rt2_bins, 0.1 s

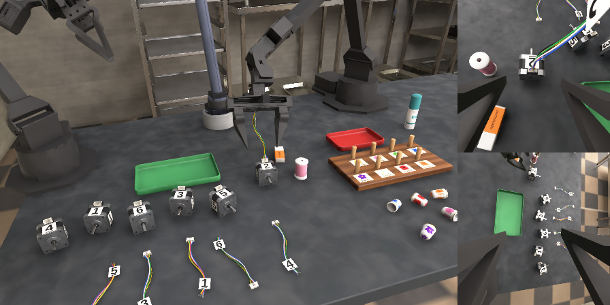R 242 -283 298, 30 38 -87, 95 -2 31, 66. L 299 -3 75, 57 -21 -79, -26 -96 7, 66. Camera 865 -287 419, -82 29 -50, 37 93 -6

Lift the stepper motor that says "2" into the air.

0 128 128 128 128 128 128 0 129 128 126 129 126 129 0
